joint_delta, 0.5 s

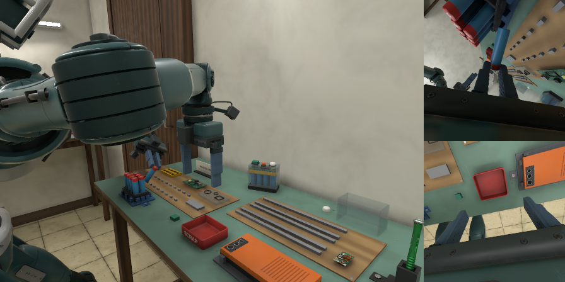R joints 114 79 -106 122 -82 93 -137, 357 -337 158, 0 0 -100, 0 -100 0, 99. L joints 67 40 -82 97 -49 53 -43, 405 0 93, -27 -85 -46, 89 -3 -46, 17. Torso joints 345. Base. Camera 47 -775 347, 61 77 -21, 78 -62 -3

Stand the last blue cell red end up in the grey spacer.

L413490583422596665229493 B500500500
